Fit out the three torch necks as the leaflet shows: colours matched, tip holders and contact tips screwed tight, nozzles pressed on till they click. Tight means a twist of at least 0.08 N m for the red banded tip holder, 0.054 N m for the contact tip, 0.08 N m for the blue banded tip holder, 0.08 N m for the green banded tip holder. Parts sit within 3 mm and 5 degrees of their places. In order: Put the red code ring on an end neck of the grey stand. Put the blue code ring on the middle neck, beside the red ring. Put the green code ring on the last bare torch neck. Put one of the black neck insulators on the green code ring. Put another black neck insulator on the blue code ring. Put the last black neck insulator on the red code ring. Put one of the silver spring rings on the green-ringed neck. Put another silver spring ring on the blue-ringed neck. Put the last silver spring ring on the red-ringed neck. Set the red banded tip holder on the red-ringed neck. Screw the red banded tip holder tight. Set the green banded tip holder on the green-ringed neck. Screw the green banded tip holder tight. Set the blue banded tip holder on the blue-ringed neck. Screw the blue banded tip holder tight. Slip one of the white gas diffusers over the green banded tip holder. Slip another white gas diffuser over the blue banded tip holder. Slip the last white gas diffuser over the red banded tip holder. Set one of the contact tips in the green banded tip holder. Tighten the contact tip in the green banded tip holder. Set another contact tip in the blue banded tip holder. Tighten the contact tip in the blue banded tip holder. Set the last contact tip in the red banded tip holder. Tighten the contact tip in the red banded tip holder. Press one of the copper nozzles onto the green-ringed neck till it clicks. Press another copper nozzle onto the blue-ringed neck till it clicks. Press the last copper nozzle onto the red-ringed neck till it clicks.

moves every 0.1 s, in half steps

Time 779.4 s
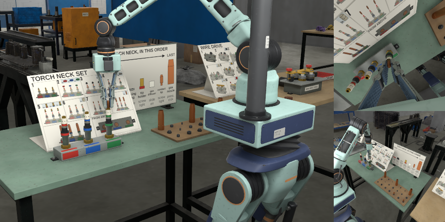C516 R448601637500600500598500521011e523488625

R501498504502610499500
R501498504502608499500
R501498504502608499500
R503498503500608500500
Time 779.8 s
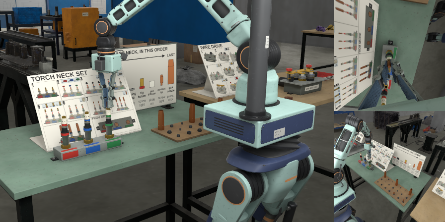C516 R448601637499600500583501444011e520486618

R502498501500610500500
R502498501501610498500
R502498501501608498500
R502496501500606500500
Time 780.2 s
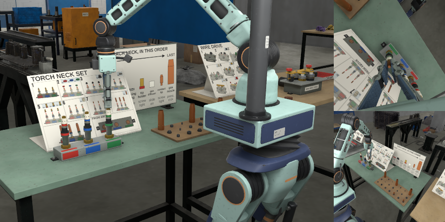C516 R448601637500600500517500401011e518485612

R502496501500608500500
R502496499500606500500
R502496499500606500500
R502496499500606500500
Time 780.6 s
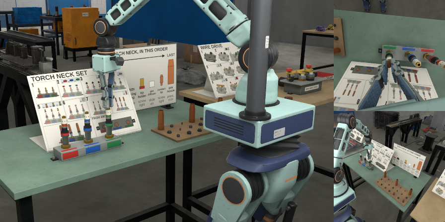C516 R448601637499600500440499420011e515484606

R501496498499606498500
R501496498500606500500
R499496498500606500500
R499496498500606500500
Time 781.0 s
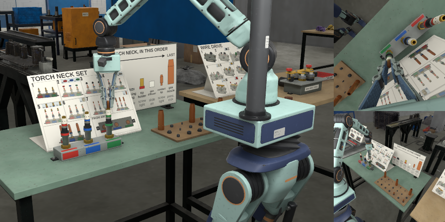C516 R448601637500600500401500487011e513485600

R499496498500606500500
R499496496501608502500
R499496496501608502500e485508463
R497496497500602500500
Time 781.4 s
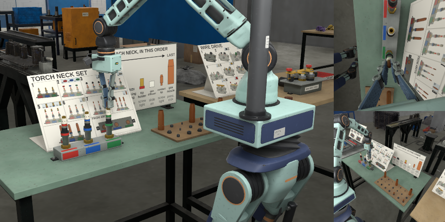C516 R448601637500600500422500562011e510486593

R498496499500564500500
R500496500
hold
R500496500500500500500
hold
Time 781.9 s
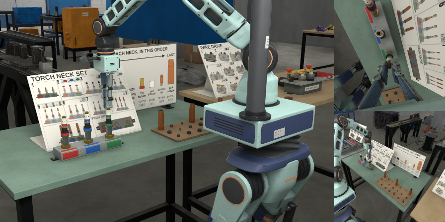C516 R448601637500600500442500582011e508487591

R500496500500502500500
R500496500500512500500
R500496500501520502500
R502496499501514502500
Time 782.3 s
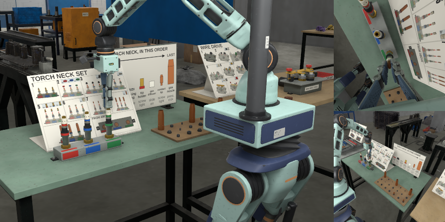C516 R448601637500600500449500586011e508488590

hold
hold
R500496500500502500510
hold
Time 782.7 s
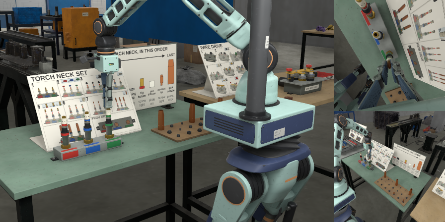C516 R448601637499600500451500587011e508487590

hold
hold
R502492499
R502476499
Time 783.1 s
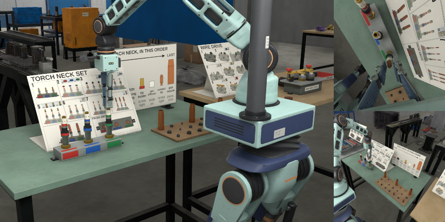C516 R448600637499600500451500587021e509487590

R507468502500496500500
R517470509500490500500
R542484523499478498500
R574502539499464498500
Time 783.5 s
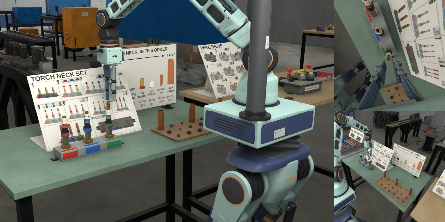C516 R452594639500600500444500583021e513483591

R599516552500454500500
R611522557500448500500
R616526559500444500500
R613528558499444498500
